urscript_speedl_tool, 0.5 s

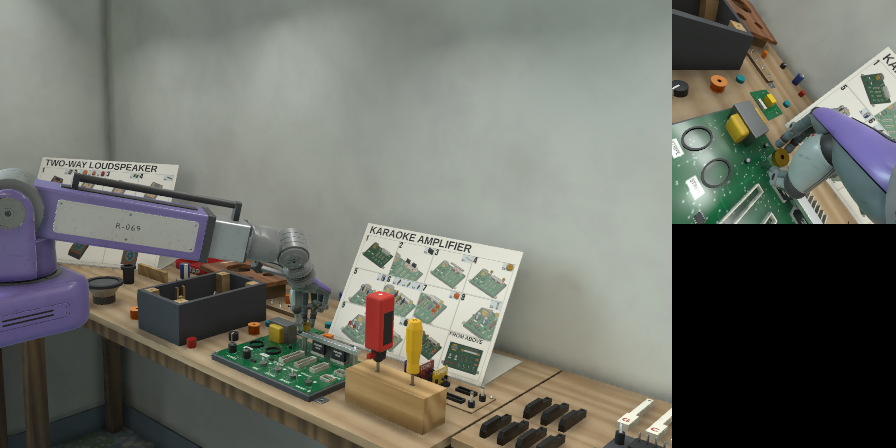R -57 570 1610, 0 100 -1, 34 1 94, 28, tips 15 25 121, 24 67 123, 6 68 123, -8 29 66, -17 31 57. Base. Camera 646, 1 21 98, 100 -3 0

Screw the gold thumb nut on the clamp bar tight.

speedl(in_tool([-0.002, -0.001, 0.001, -0.01, 0.00, -1.97]), a=5)
rq_move(175)
set_thumb([0.000, 0.002, 0.002])
set_index([0.000, 0.003, 0.000])
set_middle([0.002, 0.001, 0.000])
set_ring([-0.002, 0.005, 0.018])
set_little([-0.002, 0.000, 0.020])
set_base([0.000, 0.000, 0.000])
